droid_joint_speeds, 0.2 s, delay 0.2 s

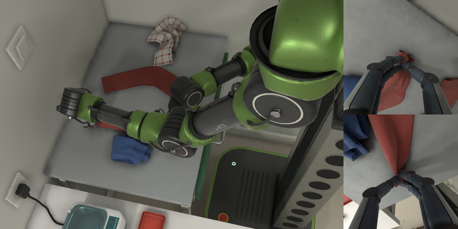R joints -48 -6 103 12 -60 161, 340 97 170, -1 -1 -100, -42 -91 2, 0, tips 0 -9 145, 12 3 146, -12 4 146. L joints -9 27 61 35 -67 115, 650 73 170, 0 1 -100, 41 -91 -1, 0, tips 0 9 145, 12 -4 147, -12 -4 146. Torso joints 683. Base. Camera 139 614 1277, 19 -48 -85, -96 -26 -7

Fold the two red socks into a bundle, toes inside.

[0.37, -0.20, 0.66, 0.10, -0.44, -0.03, 1.00, 0.000, 0.000, 0.000, 0.000, 0.000, 0.000, 0.000, 0.000, 0.000, -0.24, 0.10, 0.31, -0.15, -0.11, 0.55, 1.00, 0.000, 0.000, 0.000, 0.000, 0.000, 0.000, 0.000, 0.000, 0.000, 0.000, 0.000, 0.000, 0.00]
